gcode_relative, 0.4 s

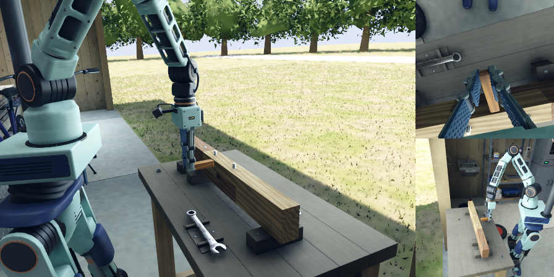R 375 71 144, -1 -1 -100, -32 95 -1, 18. Base. Camera 367 -830 492, 7 95 -29, 99 -9 -4

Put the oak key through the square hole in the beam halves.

G91 G1 X0.2 Y-0.7 Z-39.8 A0.3 B0.1 C-0.5 S0.3
